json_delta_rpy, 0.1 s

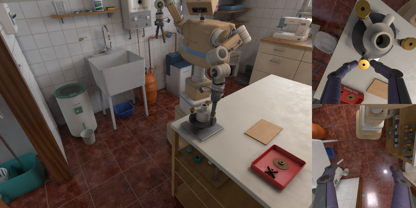R 337 -83 387, 0 0 -100, 0 100 0, 126, tips 0 -74 146, 0 74 147. L 354 631 147, 0 0 -100, -71 -70 0, 28, tips 0 23 146, 0 -22 147. Base. Camera 898 1208 702, -30 -78 -55, -92 39 -5

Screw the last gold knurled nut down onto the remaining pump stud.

{"left": {"rotation": {"roll": 0.0, "pitch": 0.0, "yaw": -0.5}, "grip": 0.07, "thumb": {"thumb_x": 0.0, "thumb_y": -2.3, "thumb_z": 0.0}, "index": {"index_x": 0.0, "index_y": 1.8, "index_z": 0.0}}}
